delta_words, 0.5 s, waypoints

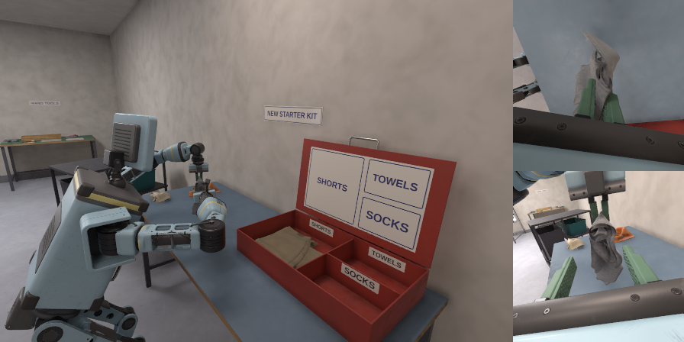R -295 473 1332, -35 5 93, 93 -9 36, 69. L -338 475 1474, 1 100 0, 95 -1 31, 10. Base. Camera 1561, 0 26 97, 100 -1 0

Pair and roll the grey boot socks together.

R left 2 up 1 away 11 cw 2 tipleft 6 L right 0 tipaway 0 close 5 B500500500
